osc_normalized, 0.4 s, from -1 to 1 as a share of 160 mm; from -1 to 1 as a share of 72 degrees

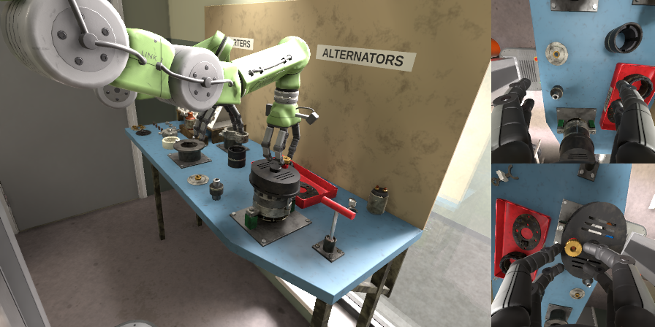R 556 -82 191, 0 0 -100, -95 -30 0, 31, tips 18 -24 147, 18 23 146, -18 23 146, -18 -23 147. L 507 161 195, 0 0 -100, 100 0 0, 126, tips 19 74 147, 18 -73 147, -18 -73 147, -18 74 147. Base. Camera 64 -592 500, 54 73 -43, 82 -58 4

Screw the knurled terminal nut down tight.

[-0.061, -0.066, -0.001, 0.000, 0.000, 0.678, 0.51, 0.000, 0.000, 0.000, 0.000, 0.000, 0.000, 0.000, 0.000, 0.000, 0.000, 0.000, 0.000, 0.000, 0.000, 0.000, 0.000, 0.000, 0.000, -1.00, 0.000, 0.000, 0.000, 0.000, 0.000, 0.000, 0.000, 0.000, 0.000, 0.000, 0.000, 0.000, 0.000, 0.000, 0.000]
